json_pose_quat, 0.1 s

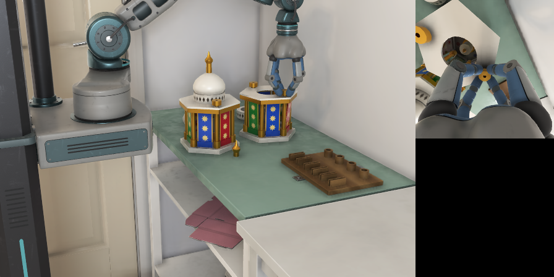R 606 87 914, 0 0 -100, 15 -99 0, 19, tips 0 -19 156, 19 0 156, 0 20 156, -20 0 157. Base. Camera -173 -1286 1304, 34 88 -33, 93 -37 -1
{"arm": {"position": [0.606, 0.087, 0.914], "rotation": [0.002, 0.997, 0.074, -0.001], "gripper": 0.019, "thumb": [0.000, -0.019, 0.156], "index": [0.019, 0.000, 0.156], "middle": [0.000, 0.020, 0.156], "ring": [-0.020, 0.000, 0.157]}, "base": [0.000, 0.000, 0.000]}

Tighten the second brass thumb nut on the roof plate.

{"arm": {"position": [0.606, 0.086, 0.915], "rotation": [0.002, 0.987, -0.161, -0.001], "gripper": 0.005, "thumb": [0.000, -0.002, 0.148], "index": [-0.004, 0.001, 0.143], "middle": [0.001, -0.005, 0.142], "ring": [0.005, 0.001, 0.143]}}
